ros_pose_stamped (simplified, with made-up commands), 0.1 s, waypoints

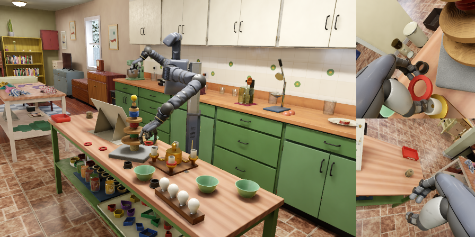R 429 -210 443, 0 0 -100, 98 21 0, 25, tips 15 27 125, 24 66 125, 6 67 125, -10 41 66, -22 39 59. L 121 729 136, 0 0 -100, -91 -42 0, 48, tips 15 -15 124, 24 -78 125, 6 -78 125, -10 -42 56, -22 -42 51. Base. Camera -164 2148 663, 8 -96 -26, -100 -9 3
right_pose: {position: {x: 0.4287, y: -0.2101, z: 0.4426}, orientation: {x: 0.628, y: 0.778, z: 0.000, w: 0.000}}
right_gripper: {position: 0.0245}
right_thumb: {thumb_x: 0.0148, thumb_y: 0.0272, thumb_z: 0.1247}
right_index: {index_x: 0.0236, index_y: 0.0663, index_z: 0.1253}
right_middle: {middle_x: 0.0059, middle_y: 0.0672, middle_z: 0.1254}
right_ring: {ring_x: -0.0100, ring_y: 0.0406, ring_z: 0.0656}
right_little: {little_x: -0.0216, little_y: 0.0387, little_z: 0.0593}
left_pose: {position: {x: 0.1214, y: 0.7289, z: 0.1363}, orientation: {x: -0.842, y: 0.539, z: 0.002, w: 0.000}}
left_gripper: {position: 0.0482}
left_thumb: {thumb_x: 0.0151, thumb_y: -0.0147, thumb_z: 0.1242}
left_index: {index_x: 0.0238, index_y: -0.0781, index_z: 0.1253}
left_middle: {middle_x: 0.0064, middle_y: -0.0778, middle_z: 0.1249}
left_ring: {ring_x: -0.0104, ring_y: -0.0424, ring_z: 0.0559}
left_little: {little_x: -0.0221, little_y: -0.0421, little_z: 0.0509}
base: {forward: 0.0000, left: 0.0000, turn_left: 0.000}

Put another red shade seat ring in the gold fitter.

right_pose: {position: {x: 0.4285, y: -0.2093, z: 0.4428}, orientation: {x: 0.629, y: 0.778, z: 0.000, w: 0.000}}
right_gripper: {position: 0.0244}
right_thumb: {thumb_x: 0.0149, thumb_y: 0.0275, thumb_z: 0.1248}
right_index: {index_x: 0.0235, index_y: 0.0664, index_z: 0.1253}
right_ring: {ring_x: -0.0100, ring_y: 0.0405, ring_z: 0.0653}
right_little: {little_x: -0.0209, little_y: 0.0389, little_z: 0.0584}
left_pose: {position: {x: 0.0939, y: 0.7241, z: 0.1260}, orientation: {x: -0.889, y: 0.457, z: 0.001, w: 0.000}}
left_gripper: {position: 0.0341}
left_thumb: {thumb_x: 0.0161, thumb_y: -0.0323, thumb_z: 0.1214}
left_index: {index_x: 0.0227, index_y: -0.0685, index_z: 0.1235}
left_middle: {middle_x: 0.0063, middle_y: -0.0693, middle_z: 0.1230}
left_ring: {ring_x: -0.0106, ring_y: -0.0426, ring_z: 0.0557}
left_little: {little_x: -0.0217, little_y: -0.0421, little_z: 0.0508}
base: {forward: 0.0000, left: 0.0000, turn_left: 0.001}
